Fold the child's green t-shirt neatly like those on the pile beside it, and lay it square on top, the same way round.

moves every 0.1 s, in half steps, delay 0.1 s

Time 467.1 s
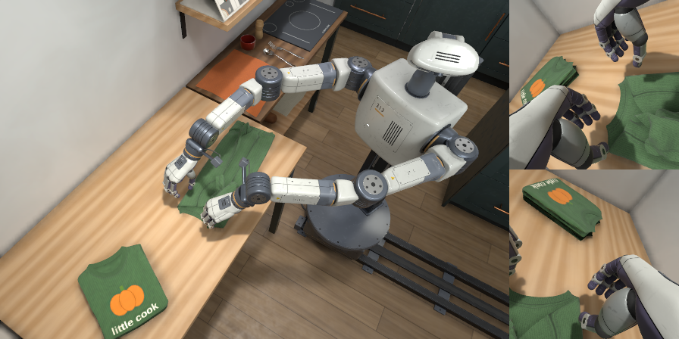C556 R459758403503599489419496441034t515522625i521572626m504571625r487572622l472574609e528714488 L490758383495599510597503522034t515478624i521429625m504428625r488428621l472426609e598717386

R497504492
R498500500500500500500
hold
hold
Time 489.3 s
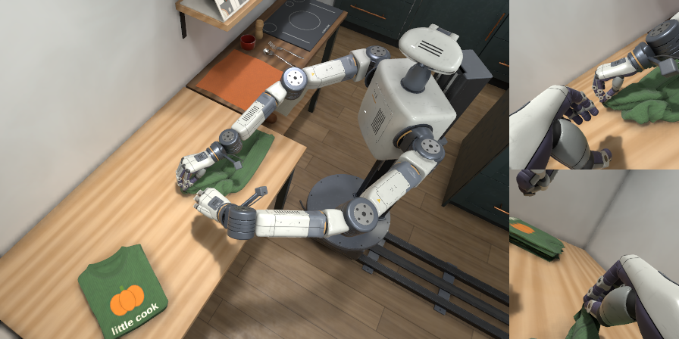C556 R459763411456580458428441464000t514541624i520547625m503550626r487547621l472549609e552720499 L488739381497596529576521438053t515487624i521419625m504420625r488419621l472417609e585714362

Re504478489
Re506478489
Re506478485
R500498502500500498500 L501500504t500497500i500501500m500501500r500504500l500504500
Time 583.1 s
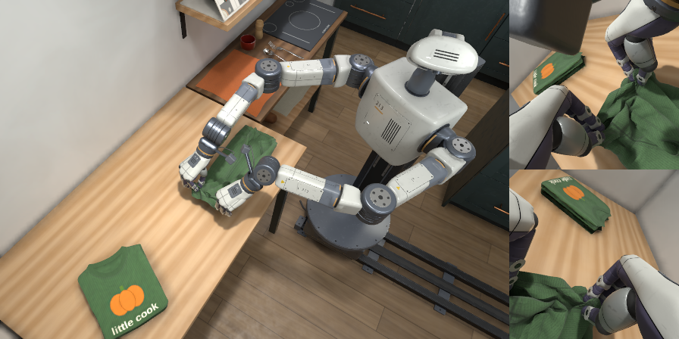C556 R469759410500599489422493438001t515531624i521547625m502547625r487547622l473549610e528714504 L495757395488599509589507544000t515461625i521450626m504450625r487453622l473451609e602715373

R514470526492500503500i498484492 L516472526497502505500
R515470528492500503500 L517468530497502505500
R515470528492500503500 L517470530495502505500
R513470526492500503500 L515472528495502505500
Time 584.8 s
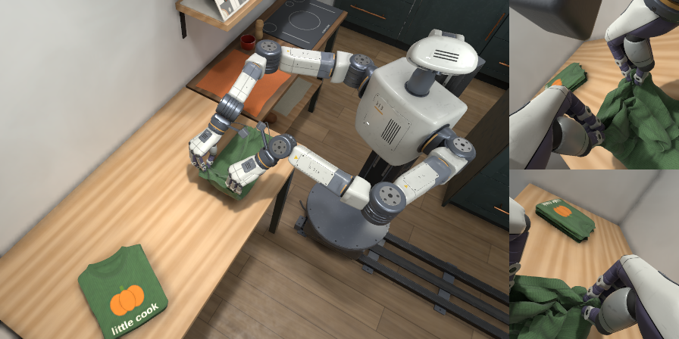C556 R476747422494597477422481440001t515531624i521547625m502547625r487547622l473549610e528711526 L503744407481598502589517541000t515461625i521450626m504450625r487453622l473451609e604707370

R515480532492500503500 L518480534495502505500
R518480534492500503500 L520480535495500505500
R518480537492500503500 L521478541495502505500
R521482541492500503500 L524480545493502505500
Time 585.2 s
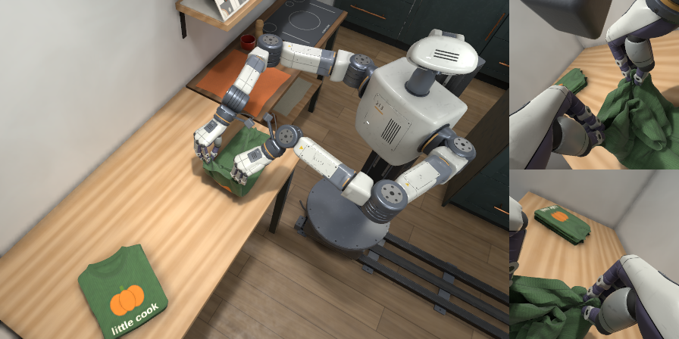C556 R479743428492596473423477441001t515531624i521548625m502547625r487547622l473549610e529711534 L506741413477597499589521540000t515461625i521450626m504450625r487453622l473451609e604706371

R521486543492502503500 L524484547493502505500e496480511
R521490543492502503500 L524488547495502505500
R521494541493500505500 L524490545495502505500
R521496539493500505500 L523494543495502505500
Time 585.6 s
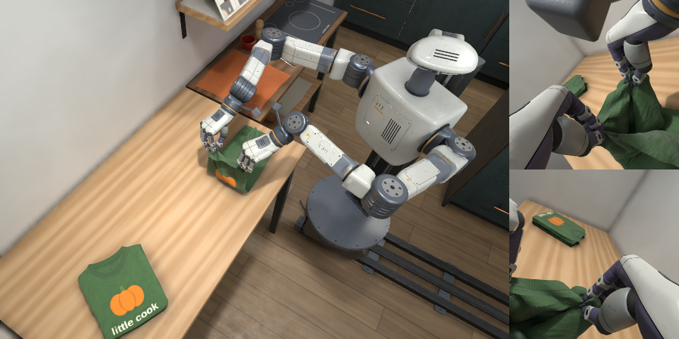C556 R483740436489594468423471443001t515531624i521548625m502547625r487547622l473549610e533712544 L511737422473596495589527538000t515461625i521450626m504450625r487453622l473451609e603702373

R520498537492500503500 L523496539494500503500
R518498534492500501500 L520496535494500503500
R515500530494500503500 L517498532494500503500
R512502524496500503500 L513500526496502503500
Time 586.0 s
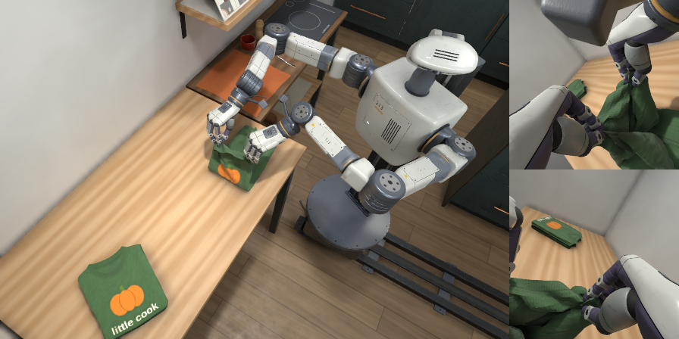C556 R487739444486592463424466445001t515531624i521548625m502547625r487547622l473549610e537713554 L515736430470595491588531536000t515461624i521450626m504450625r487453622l473451609e601701376

R509502515 L509500515
R503500504
hold
hold
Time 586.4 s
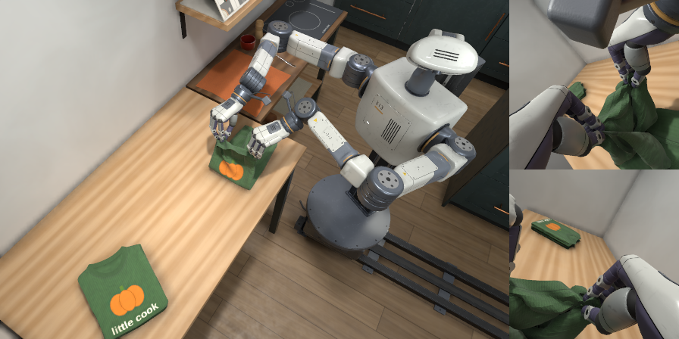C556 R489739447485591461424464446001t515531624i521548625m502547625r487547622l473549610e540714558 L517736434469595490588533535000t515461624i521450626m504450625r487453622l473451609e601700377

hold
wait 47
L500500498
R499500496 L499500496500498500500 B500500499
R501500492500498500500 L501500494 B500500497
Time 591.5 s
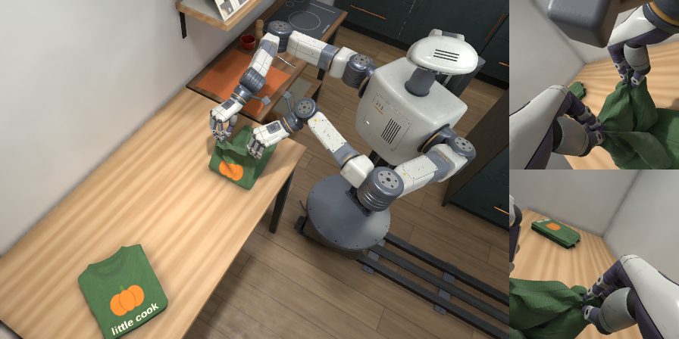C556 R489739447485591461424464446001t515531624i521548625m502547625r487547622l473549610e539714558 L517736433469595490588532535000t515461624i521450626m504450625r487453622l473451609e601701377

R502500488 L503500491500498500500e505490495 B500500495
R503500483500498500500 L506500485500498500500e507492491 B500500493
R505500479500496500500 L507498481500496502500 B500500491
R506500473500494500500 L507500479500494500500 B500500489
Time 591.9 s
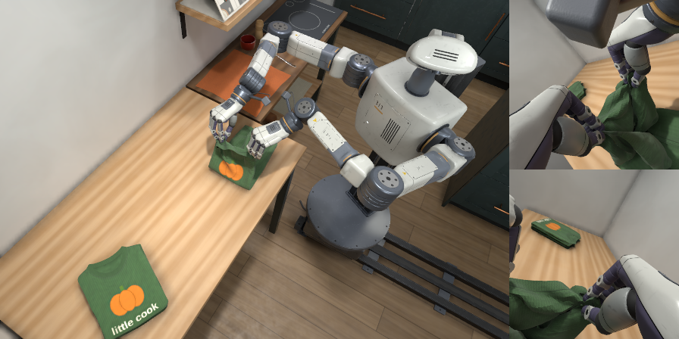C556 R489739447485591461424464446001t515531624i521548625m502547625r487547622l473549610e540714558 L517736433469595490588532535000t515461624i521450626m504450625r487453622l473451609e600700376

R505500471500494500500 L506502477500494500500 B500500488
R507500466500494500500 L508500472500494500500 B500500486
R506500464500494500500 L511500470500494500500 B500500485
R509500458500494500500 L513500467500494500500 B500500483
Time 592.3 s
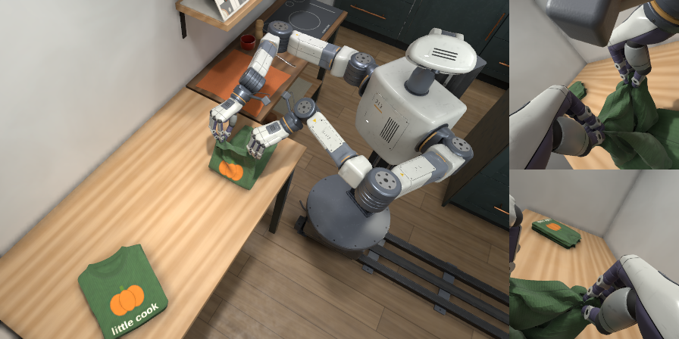C556 R489739447485591461424464445001t515531624i521548625m502547625r487547622l473549610e540714558 L517736433469594490588533535000t515461624i521450626m504450625r487453622l473451609e598700376

R509500456500494500500 L512500463500492500500 B500500482
R509500454500492500500e484494466 L512500462500492500500e508504487 B500500481
R508500452500492500500e482492464 L513500459500492500500e518494475 B500500479
R510498448500490500500 L515500457500492500500 B500500478
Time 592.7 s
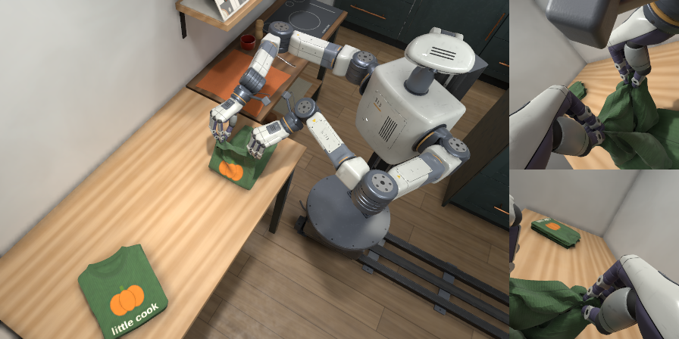C556 R489739447485591461424464445001t515531624i521548625m502547625r487547622l473549610e541713557 L517736433469595490588533535000t515461624i521450626m504450625r487453622l473451609e595700374

R511500445500490500500 L517498455500490500500 B500500478
R513500443500490500500 L515500455500490500500 B500500477
R511500443500490500500 L514500453500490500500 B500500476
R512500441498490500500 L516500451500490500500 B500500475
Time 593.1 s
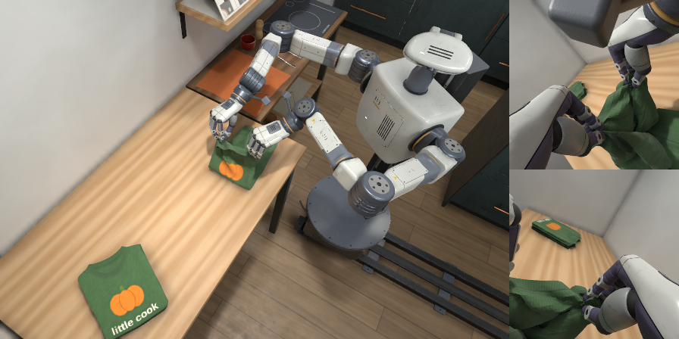C556 R489739447485591461424465445001t515531624i521548625m502547625r487547622l473549610e542713557 L517736434469594490588533535000t515461624i521450626m504450625r487453622l473451609e593700372

R510500441498490500500 L518500452500490500500e522492472 B500500476
R512500441500490500500 L516500453500490500500e522492472 B500500476
R510498441500490500500 L516500451498490500500 B500500476
R512500441500490500500 L516500451500490500500 B500500475
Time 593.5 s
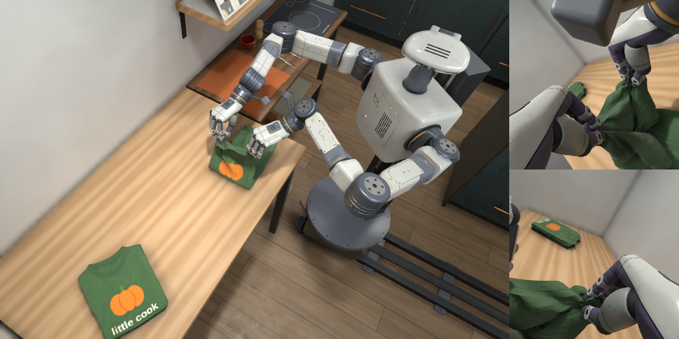C556 R489739447485591461424464445001t515531624i521548625m502547625r487547622l473549610e544713556 L517736434469594490588533535000t515461624i521450626m504450625r487453622l473451609e588699370

R510500441500490500500 L516500453500490498500 B500500475
R511500443500490500500 L514500453500490498500 B500500476
R511500443500492500500 L514500453500490500500 B500500477
R511500445500492500500 L515500455500490500500 B500500478
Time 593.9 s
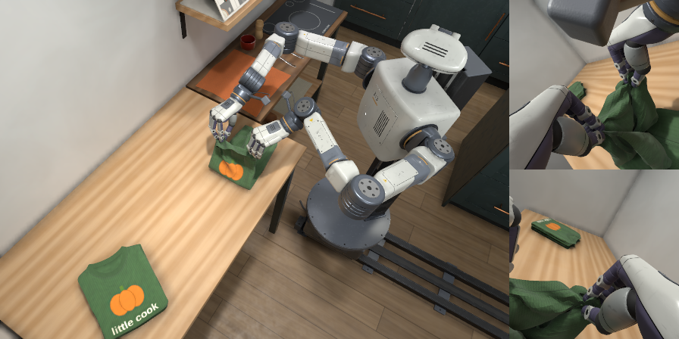C556 R489739447485591461424464445001t515531624i521548625m502547625r487547622l473549610e546713556 L517736434469595490588532535000t515461624i521450626m504450625r487453622l473451609e586700370

R511500447500490500500 L515500457500490500500e520496474 B500500478
R510500450500490500500 L515500459500492500500e520492476 B500500479
R509500454500492502500 L514498461498492500500 B500500480
R509500456500494500500 L512498463500492500500 B500500481
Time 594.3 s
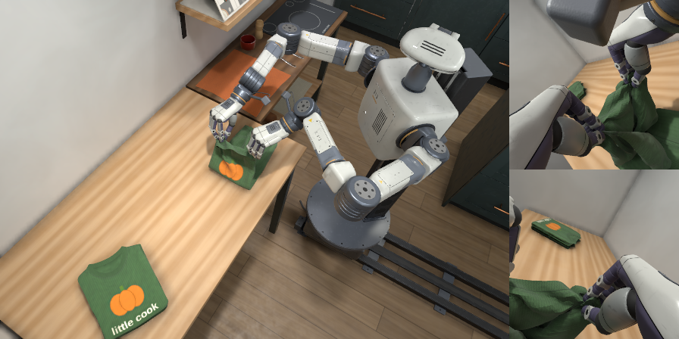C556 R489739447485591461424464445001t515531624i521548625m502547625r487547622l473549610e549713554 L517736434469595490588532535000t515461624i521450626m504450625r487453622l473451609e583700368

R509500458500494500500 L510500464500492500500 B500500482
R508500462500494500500 L511502468500494500500 B500500484
R507498466500494500500 L510500472500494500500 B500500486
R505500469500494500500 L508500476500494500500 B500500487
